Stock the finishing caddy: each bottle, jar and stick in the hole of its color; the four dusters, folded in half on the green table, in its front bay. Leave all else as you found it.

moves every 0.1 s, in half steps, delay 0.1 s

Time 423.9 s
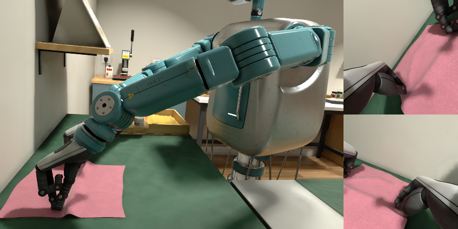C513 R447582418508591460401503488000t511544623i518550625m507544565e492523508 L454581370503599483599499511000t513456625i516448626m506455563e541501377

Rt507519494i505480491m500501498
hold
Rt507519493i504480490
hold
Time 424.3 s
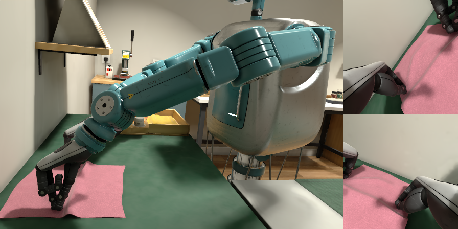C513 R447581418508591460401503488000t509545623i517549625m507545563e492523508 L454581370503599483599499511000t513456625i516448626m506455563e541501377

Rt508519493
Rt508520493i504480490
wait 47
R498506503 L503506500
R498500503t508516494i503483492m500499501 L504502501t504481493i504521491m500500501
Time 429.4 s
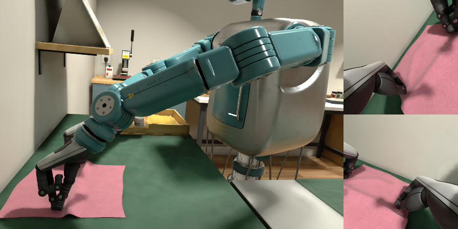C513 R447581417508591460401503488000t509546624i517548624m507546563e492523508 L454581370503599483599499511000t513456625i516448626m506455563e541501377

R499494504500500503500t507507498i501492497m500498503 L504496501t503491496i502512495m500500502
R500488503t507493500i499509501m500498508 L504490501t502506499i500497499m500499507
R502486501499500502500t507495501i499505501m500499509 L503486500t502503500i500499500m500501510
R500490500t506492500i499509500m500500507 L502490501t501507500i499494500
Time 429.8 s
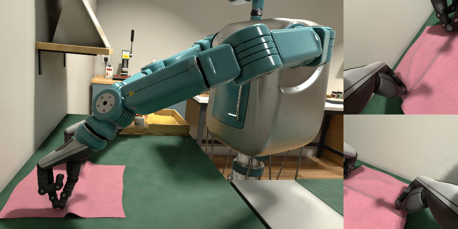C513 R447580418507591460401502488000t510542624i517551625m507543569e492523509 L455580371504598483599498511000t514459624i516447625m506455568e542500376

Rt503497500i499503500 L500494500t501503500i500498500
R500498500t501493500i499507500 L500498500t500507500i499493500m500500502
Rt501497500i500503500 L502500501499500502500t500502500i500498500
R503504500t500492500i499507500 L502506501t500506500i499494500
